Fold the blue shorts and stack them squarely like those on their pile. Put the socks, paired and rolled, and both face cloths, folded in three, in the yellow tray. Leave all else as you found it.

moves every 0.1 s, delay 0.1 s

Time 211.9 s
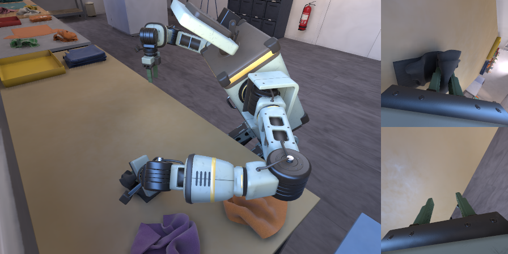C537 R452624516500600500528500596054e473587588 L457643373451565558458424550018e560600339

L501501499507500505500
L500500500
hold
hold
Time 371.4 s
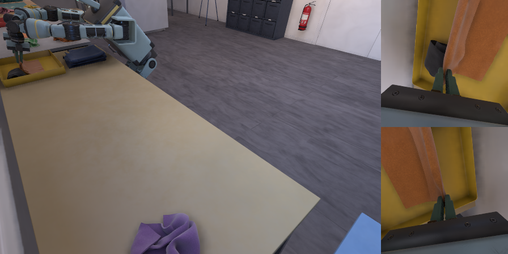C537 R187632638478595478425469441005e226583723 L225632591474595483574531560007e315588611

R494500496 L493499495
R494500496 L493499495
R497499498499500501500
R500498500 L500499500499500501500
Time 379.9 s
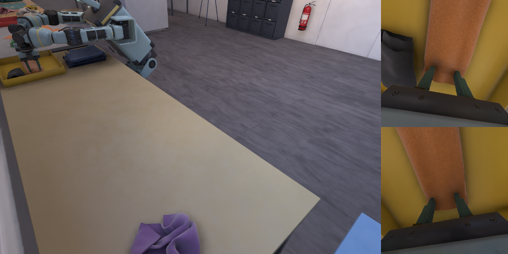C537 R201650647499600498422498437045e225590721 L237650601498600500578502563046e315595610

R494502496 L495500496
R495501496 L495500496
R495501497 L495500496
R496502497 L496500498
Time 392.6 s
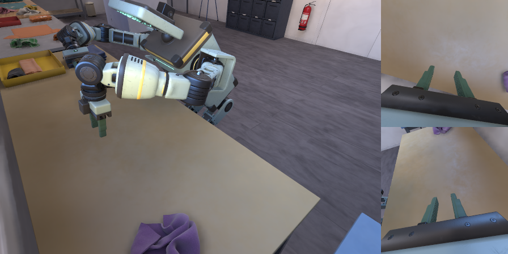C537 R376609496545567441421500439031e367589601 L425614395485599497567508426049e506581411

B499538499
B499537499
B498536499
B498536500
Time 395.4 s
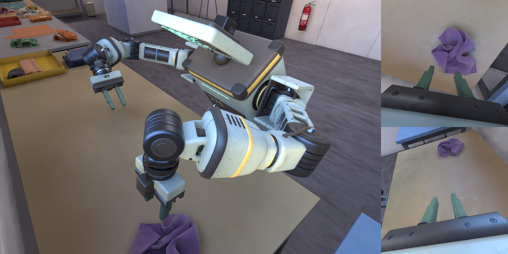C537 R435609425545567441420500440031e426589532 L483614324485599497566508426049e563581341

B499515500
B499514500
B500514500
B500513500
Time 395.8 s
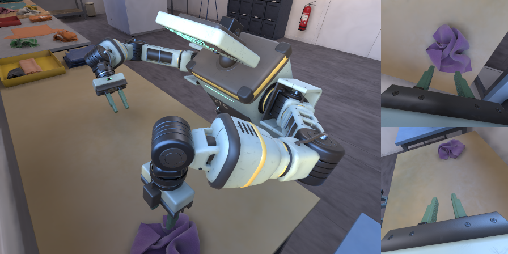C537 R439609420545567441420500440031e431589527 L486614319485599497566508426049e567581336

B500512500
B499510500
B499509500
B500508499
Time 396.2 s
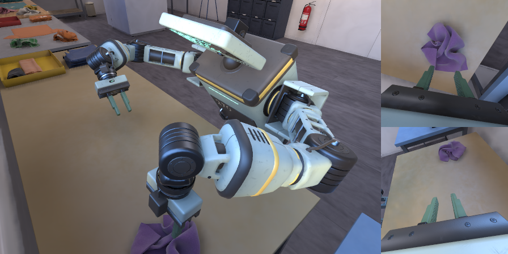C537 R442609416545567441420500440031e434589523 L490614315485599497566508426049e571581332

B500507499
B500506500
B500505501
B500504500
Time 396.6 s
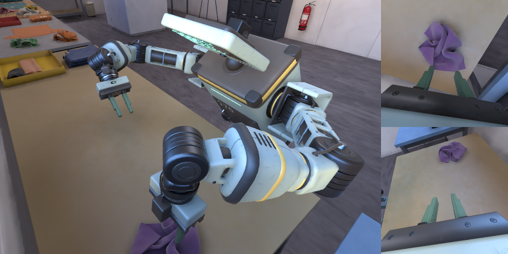C537 R444609414545567441420500440031e436589520 L492614313485599497566508425049e572581329

hold
B500501500
hold
hold
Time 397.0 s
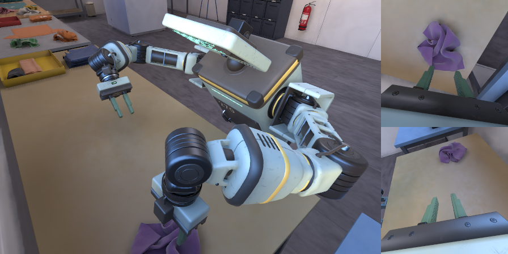C537 R445609413545567441420500440031e437589519 L493614311485599497566508425049e573581328

L500506492501498499500
L500511483502497497500
L500516476503497496500
L500520472502496496500
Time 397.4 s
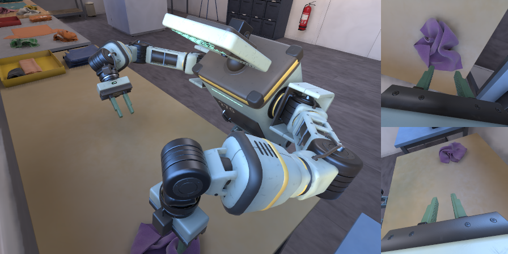C537 R445609413545567441420500440031e437589519 L493617307488599499569507428049e571582329

L501522470502496496500
L501522471502496497500
L502523474502496497500
L502523479502497497500
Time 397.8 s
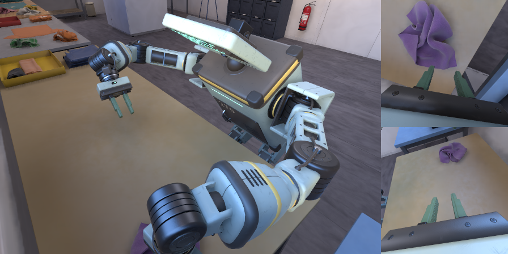C537 R445609413545567441420500440031e437589519 L493626294493600502573506432049e563585331

L502523484501498498500
L503523488
L503523490499500500500
L503524491
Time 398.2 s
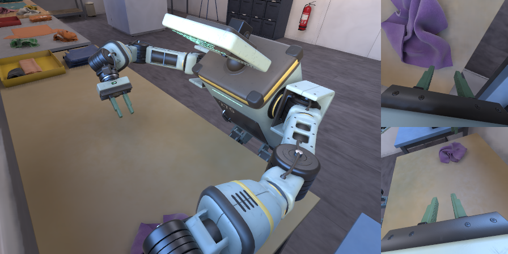C537 R445609413545567441420500440031e437589519 L495637288496600504575506434049e557590333

L501523494
L501521496
L501518498
L500516499
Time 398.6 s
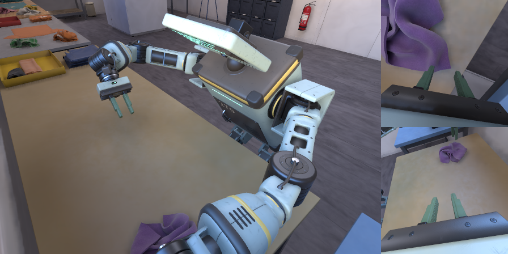C537 R445609413545567441420500440031e437589519 L496646285496600504575505434049e557595332

L499515500
L500514501
L500511500
L500508499
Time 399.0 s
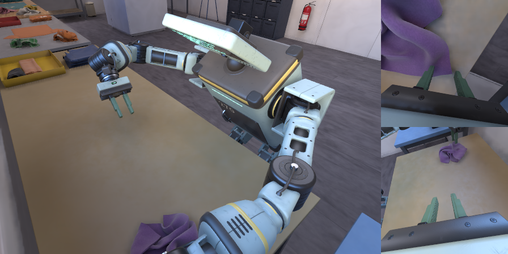C537 R445609413545567441420500440031e437589519 L496653285496600504575505434049e557598332

L500505500
L500502500500500500497
L500501500500500500496
hold
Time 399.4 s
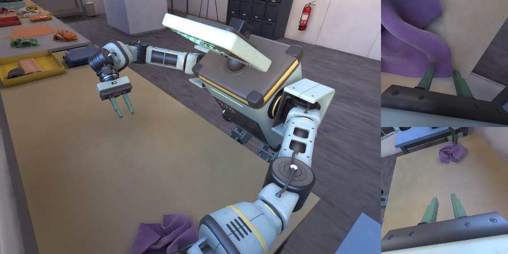C537 R445609413545567441420500440031e437589519 L495654285496600504575505434046e557599332

L500501500500500500503
hold
hold
hold
L499501501500500500495
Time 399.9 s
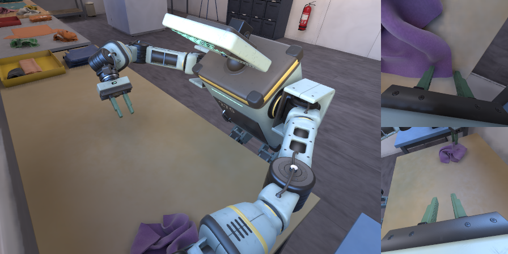C537 R445609413545567441420500440031e437589519 L495655285496600504575506434048e557599332

L498501502500500500490
L498501502
L498501502501500501495
L498501502
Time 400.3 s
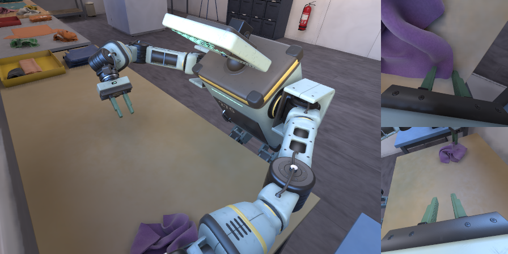C537 R445609413545567441420500440031e437589519 L495655286495600504575506434038e557599332

L498501501500500500495
L497501502499500499500
L498501502499500498495
L498500502497500497500
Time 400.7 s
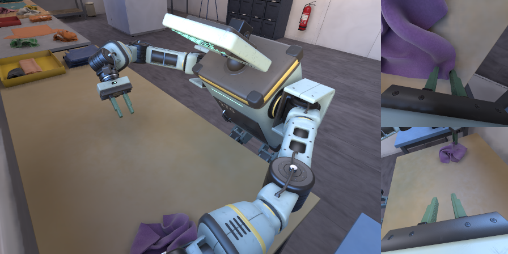C537 R445609413545567441420500440031e437589519 L494654287495600504575506434028e557599332

L498500501496500495495
L497500502495500494500
L497500502494500494495
L498501502
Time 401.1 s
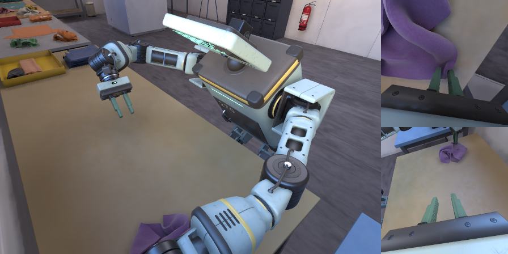C537 R445609413545567441420500440031e437589519 L493654287501600499575498434018e554599333

L498501502500500500496
L498502502504500503500
L497502502505500505495
L498502501505500505500
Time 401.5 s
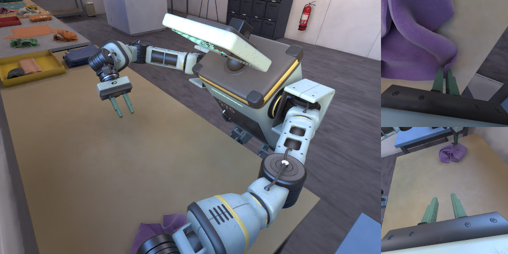C537 R445609413545567441420500440031e437589519 L492654288503600497575496434008e554598334

L499502501504500504500
L499501501503500503500
L499501501502500503500
hold
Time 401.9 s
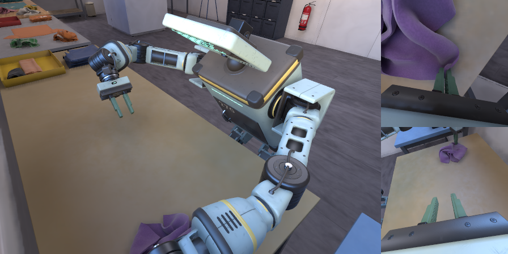C537 R445609413545567441420500440031e437589519 L492654289496600504575505434005e555599333

hold
hold
L499496501501499501500
L500490503502498502500
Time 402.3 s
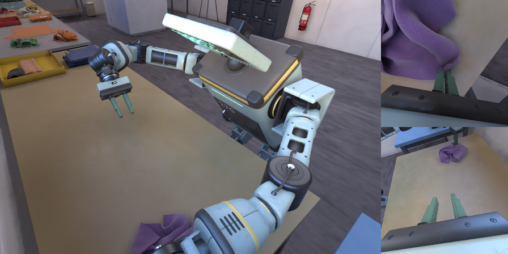C537 R445609413545567441420500440031e437589519 L491654289494600505575507434005e556599333

L500483504502498503500
L500480505503498503500
L500479505503497503500
L500480505503497503500
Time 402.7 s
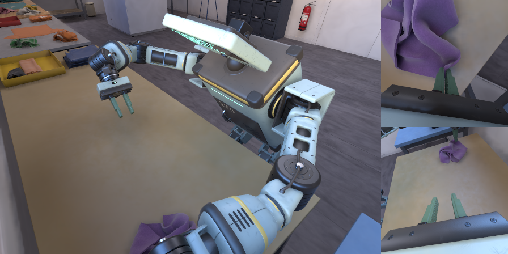C537 R445609413545567441420500440031e437589519 L491648290491599507576512436005e559597331

L500482504503498503500
L500485503502498502500
L500492502501499501500
hold
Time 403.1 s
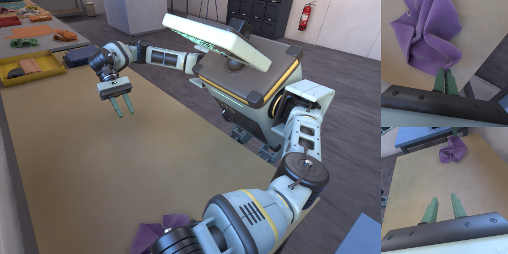C537 R445609413545567441420500440031e437589519 L491639292487599510578517440005e561594330

hold
hold
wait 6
L499490504501499502500
L499479508502497503500
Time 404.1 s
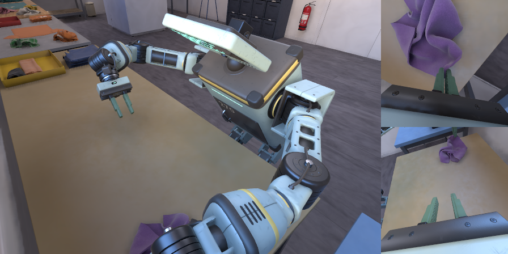C537 R445609413545567441420500440031e437589519 L491639292487599510578517440005e561594330

L500470511502497503500
L501466513501497503500
L500462515501497503500
L500459516502498502500e505480502
